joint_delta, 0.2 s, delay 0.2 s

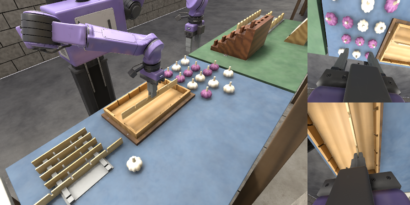R joints 111 13 63 91 -46 -84 3, 481 -10 93, 0 -5 -100, 100 1 0, 3. L joints 165 24 -2 116 -14 -59 28, 442 329 172, 0 0 -100, 2 -100 0, 60. Torso joints 709. Base. Camera 933 -426 582, -55 51 -66, 71 70 -5

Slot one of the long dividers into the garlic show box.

R493492497496492511501497 L500501500500500500500500 B500500500
